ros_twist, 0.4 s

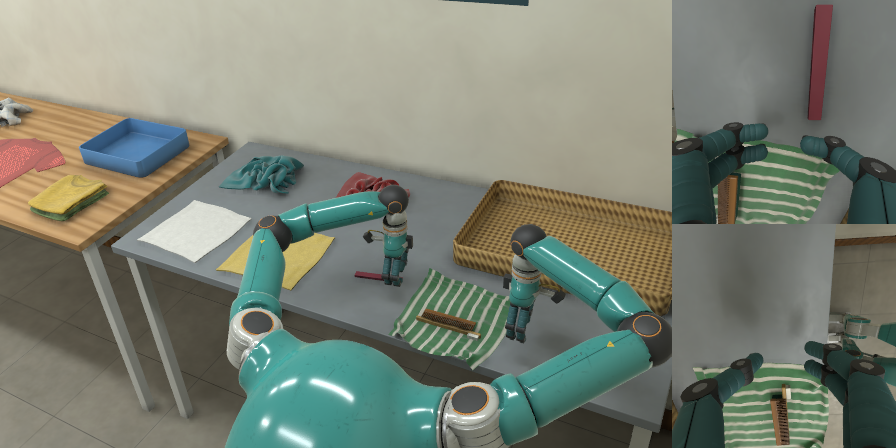R 487 -195 82, 1 1 -100, -100 0 -1, 45, tips 0 -32 146, 12 30 147, -12 30 147. L 568 151 51, 0 0 -100, 99 15 0, 31, tips 0 25 129, 12 -23 130, -12 -23 130. Base. Camera -627 -489 1153, 68 47 -56, 50 -86 -10

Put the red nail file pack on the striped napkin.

right_twist: {linear: {x: 0.000, y: 0.000, z: 0.000}, angular: {x: 0.00, y: 0.00, z: 0.00}}
right_gripper: {position: 0.045}
right_thumb: {thumb_x: 0.000, thumb_y: 0.000, thumb_z: 0.000}
right_index: {index_x: 0.000, index_y: 0.000, index_z: 0.000}
right_middle: {middle_x: 0.000, middle_y: 0.000, middle_z: 0.000}
left_twist: {linear: {x: 0.058, y: 0.148, z: -0.025}, angular: {x: 0.01, y: 0.00, z: 0.10}}
left_gripper: {position: 0.030}
left_thumb: {thumb_x: 0.000, thumb_y: -0.003, thumb_z: 0.000}
left_index: {index_x: 0.000, index_y: -0.002, index_z: 0.002}
left_middle: {middle_x: 0.000, middle_y: 0.000, middle_z: 0.004}
cmd_vel: {linear: {x: 0.000, y: 0.000}, angular: {z: 0.000}}
